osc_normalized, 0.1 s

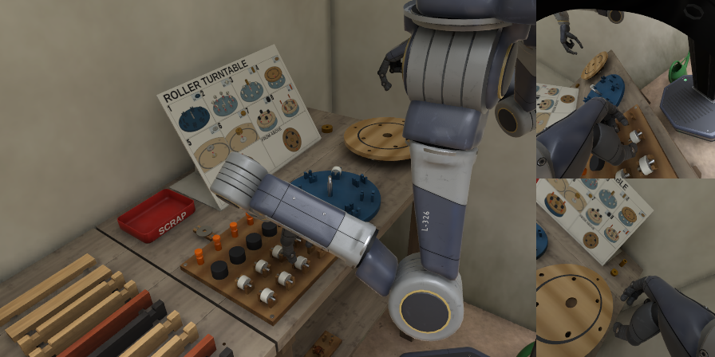R 442 -351 952, 0 0 -100, 98 22 0, 40, tips 15 20 124, 24 74 125, 6 74 125, -10 40 66, -21 39 60. L 309 243 860, 0 0 -100, -4 100 0, 21, tips 15 -22 124, 15 -72 126, 6 -44 74, -10 -40 66, -21 -39 60. Base. Camera -106 714 1413, 61 -59 -53, -74 -67 -9

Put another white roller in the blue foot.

[0.000, 0.000, 0.000, 0.000, 0.000, 0.000, 0.16, 0.000, 0.000, 0.000, 0.000, 0.000, 0.000, 0.000, 0.000, 0.000, 0.000, 0.000, 0.000, 0.000, 0.000, 0.000, -0.003, 0.003, -0.047, 0.000, 0.000, 0.000, 0.56, 0.000, 0.000, 0.000, 0.000, 0.000, 0.000, 0.000, 0.000, 0.000, 0.000, 0.000, 0.000, 0.000, 0.000, 0.000, 0.000, 0.000, 0.000]
